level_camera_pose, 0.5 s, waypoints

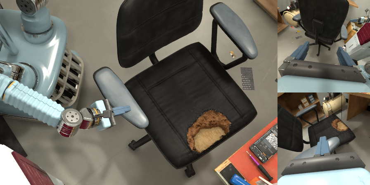R -14 1096 374, 80 47 37, 33 17 -93, 0. L -186 999 1008, 63 44 -64, -69 -5 -72, 94. Camera 1876, 3 93 37, 100 -3 0
R497774344580547537533517407000 L454750502563544436431495428094

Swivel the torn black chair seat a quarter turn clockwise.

R517792329578554532534507406000
